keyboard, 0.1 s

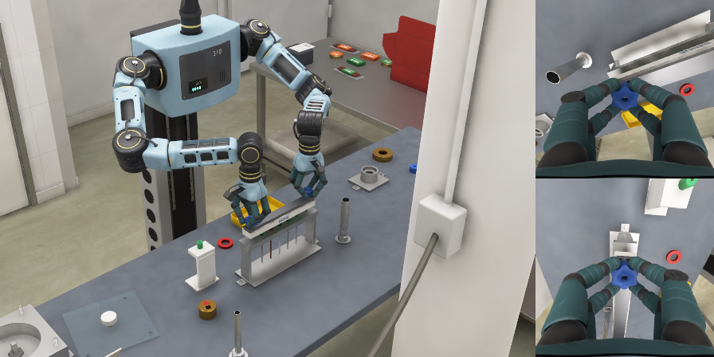R -43 1064 1516, 0 100 1, -73 -1 69, 10, tips 19 -13 130, 19 13 130, -19 13 130, -19 -14 130. L 118 1064 1661, 0 100 0, -94 -1 -34, 11, tips 19 13 130, 19 -14 131, -19 -13 131, -19 13 130. Base. Camera 1269, 0 52 85, 100 0 0

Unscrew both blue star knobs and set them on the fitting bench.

R> q12 x10 L> q13 x11
